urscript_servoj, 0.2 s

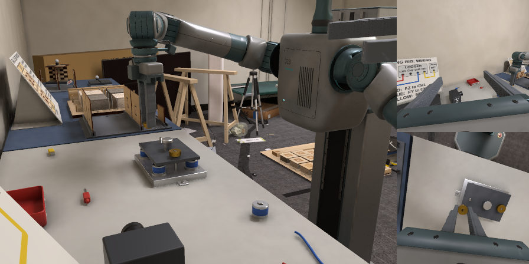R joints 106 14 -95 85 -74 90 -119, 623 -3 115, -1 0 -100, -16 99 0, 28. L joints 12 59 56 112 -80 78 -3, 482 569 352, 90 -42 -7, -41 -90 15, 128. Torso joints 555. Base. Camera 842 933 371, -35 -89 -29, -93 37 -1
servoj([1.8515, 0.2453, -1.6584, 1.4833, -1.2940, 1.5752, -2.0783]) # right
rq_move(199) # right
servoj([0.2046, 1.0321, 0.9855, 1.9604, -1.3954, 1.3690, -0.0588]) # left
rq_move(0) # left
set_torso([0.555])
set_base([0.000, 0.000, 0.0000])

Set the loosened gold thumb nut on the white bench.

servoj([1.8694, 0.2514, -1.7187, 1.3880, -1.2775, 1.5532, -1.6341]) # right
rq_move(254) # right
servoj([0.2043, 1.0311, 0.9862, 1.9602, -1.3952, 1.3695, -0.0597]) # left
set_base([0.000, 0.000, 0.0003])
